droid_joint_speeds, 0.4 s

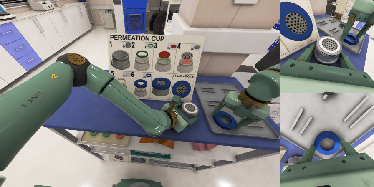R joints 107 76 -102 123 -123 102 -128, 402 -348 923, -1 0 -100, -60 -80 0, 80. L joints 102 -2 -122 109 158 59 98, 430 -194 915, 50 -78 -37, -84 -54 1, 78. Torso joints 273. Base. Camera 172 5 1307, 67 5 -74, 7 -100 0

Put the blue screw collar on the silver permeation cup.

[0.04, 0.01, 0.02, 0.01, 0.01, 0.06, -0.03, 0.36, 0.00, 0.00, 0.00, 0.00, 0.00, 0.00, 0.00, 0.37, 0.000, 0.000, 0.000, 0.000]
